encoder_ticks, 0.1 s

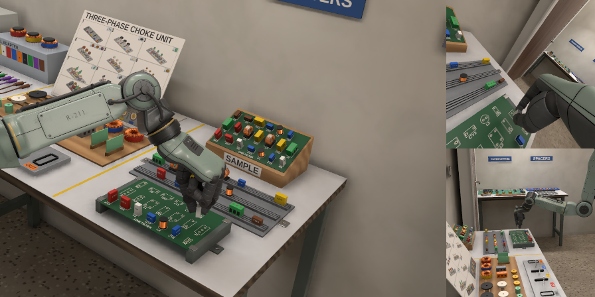R joints -8 3 102 -29 -77 48, 588 -19 81, 4 -3 -100, 76 -65 5, 0, tips 19 43 148, 22 66 150, 8 54 76, -13 52 68. Torso joints 747. Base. Camera 213 -753 628, 44 78 -45, 89 -43 12
1962,2077,3204,1718,1178,2592,0,19,43,148,22,66,150,8,54,76,-13,52,68,747,0,0,2048

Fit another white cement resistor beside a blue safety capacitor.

1948,2087,3188,1637,1074,2759,0,22,60,142,26,49,143,8,54,75,-13,52,68,747,0,0,2048
